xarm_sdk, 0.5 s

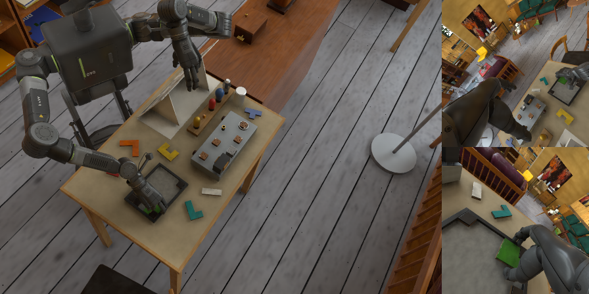R 598 -40 27, 10 2 -99, 93 34 11, 61, tips 16 8 124, 24 84 125, 6 85 125, -10 42 56, -22 41 51. L 397 191 477, 0 0 -100, -100 0 0, 96, tips 15 11 123, 24 -102 125, 6 -105 125, -10 -40 67, -21 -39 60. Base. Camera 1139 -256 1495, -37 35 -86, 54 84 10
right.set_servo_cartesian([597.6, -39.9, 27.5, 173.9, 0.8, 110.2])
right.set_gripper_position(543)
right.move_thumb(15.6, 8.0, 123.7)
right.move_index(23.9, 84.2, 125.3)
right.move_middle(6.4, 84.6, 125.2)
right.move_ring(-9.6, 41.9, 56.3)
right.move_little(-21.9, 41.4, 50.7)
left.set_servo_cartesian([397.5, 191.3, 477.2, -179.7, -0.1, -90.0])
left.set_gripper_position(850)
left.move_thumb(15.2, 10.8, 123.4)
left.move_index(24.0, -102.3, 125.1)
left.move_middle(5.9, -104.5, 125.3)
left.move_ring(-9.7, -40.2, 66.7)
left.move_little(-21.5, -38.9, 60.2)
base.move(0.0, 0.0, 0.0)

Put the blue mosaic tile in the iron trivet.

right.set_servo_cartesian([573.6, -117.4, 89.9, 177.6, 0.7, 110.2])
right.set_gripper_position(536)
right.move_thumb(14.8, 8.9, 124.6)
right.move_index(23.9, 83.7, 125.3)
right.move_middle(6.4, 84.8, 125.2)
right.move_ring(-9.6, 40.9, 62.3)
right.move_little(-20.9, 39.4, 55.7)
left.set_servo_cartesian([399.8, 253.6, 390.0, -179.3, 0.0, -68.8])
left.set_gripper_position(638)
left.move_thumb(15.3, -2.8, 124.3)
left.move_index(23.9, -88.1, 125.3)
left.move_middle(5.9, -92.2, 125.3)
left.move_ring(-9.7, -40.2, 65.4)
left.move_little(-21.4, -38.7, 59.3)
